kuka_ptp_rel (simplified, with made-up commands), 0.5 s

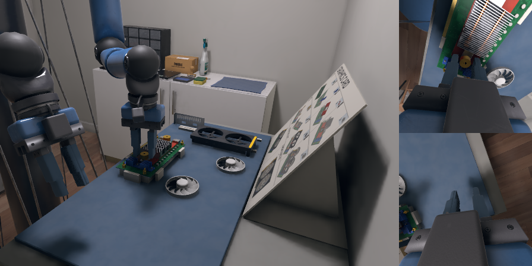R joints 12 -20 127 0 -79 0, 401 -285 969, 46 -10 -89, -21 -98 0, 28. L joints -39 7 94 0 -102 144, 390 -39 915, 0 0 -100, 97 26 0, 29. Torso joints 802. Base. Camera 738 -577 1253, -32 86 -41, 93 37 6

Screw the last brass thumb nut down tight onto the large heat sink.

L: PTP_REL {A1 0.03, A2 0.08, A3 -0.19, A4 -0.02, A5 0.11, A6 -1.01}
L: GRIP(9.8)
